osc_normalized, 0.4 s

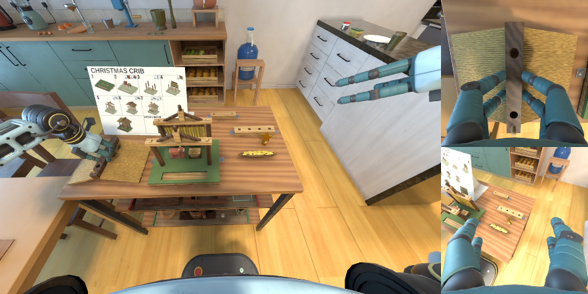R 442 -333 370, 69 32 -64, 42 -91 0, 112, tips 19 -66 131, 19 66 131, -19 66 131, -19 -66 131. L 497 435 67, 20 0 -98, 0 -100 0, 20, tips 19 17 131, 19 -19 131, -19 -19 131, -19 17 130. Base. Head -2 50. Camera 129 -3 540, 64 -2 -77, -3 -100 0

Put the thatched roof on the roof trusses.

[-0.001, 0.003, 0.002, 0.000, 0.000, 0.000, -1.00, 0.000, 0.000, 0.000, 0.000, 0.000, 0.000, 0.000, 0.000, 0.000, 0.000, 0.000, 0.000, 0.061, -0.081, 0.362, 0.000, 0.000, 0.000, 0.92, 0.000, 0.000, 0.000, 0.000, 0.000, 0.000, 0.000, 0.000, 0.000, 0.000, 0.000, 0.000, 0.000, 0.000, 0.000, 0.000, 0.000]
